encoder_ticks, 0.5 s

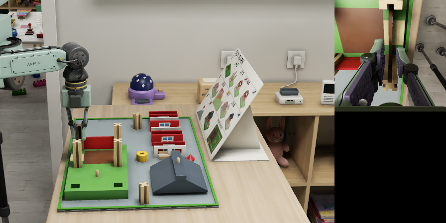R joints 98 106 -75 135 111 -89 116, 515 -148 114, 1 0 -100, -98 -21 -1, 17. Torso joints 605. Base. Camera 971 -1671 815, -11 92 -37, 99 13 2
3166,3250,1199,3579,3315,1033,3369,17,605,0,0,2048

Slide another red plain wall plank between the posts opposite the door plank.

3089,3321,1316,3492,3444,965,3312,17,605,0,0,2048
